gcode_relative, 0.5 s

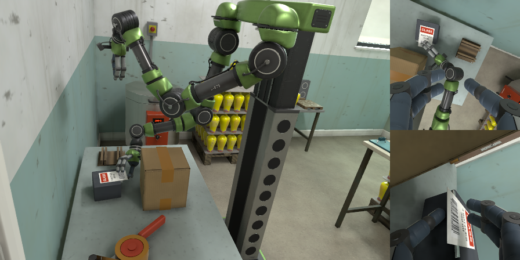R 546 -2 79, 42 89 -19, 34 5 94, 30, tips 0 -23 145, 12 24 146, -12 25 146. L 570 -132 493, 6 -8 -100, 28 -96 9, 27, tips 0 22 146, 12 -22 147, -12 -23 147. Base. Camera 558 1038 785, -27 -87 -41, -96 25 11

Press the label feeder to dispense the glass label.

T1 G91 G1 X0.1 Y0.3 Z2.4 A0.0 B0.0 C0.0 S13.9
T1 M100 (thumb) 0.0 7.6 0.0
T1 M100 (index) 0.0 -5.8 0.0
T1 M100 (middle) 0.0 -5.8 0.0
T2 G91 G1 X1.3 Y39.7 Z-3.7 A-0.6 B-2.0 C-2.5 S11.5
T2 M100 (thumb) 0.0 -4.8 -2.0
T2 M100 (index) 0.0 2.9 -1.6
T2 M100 (middle) 0.0 3.2 -1.6
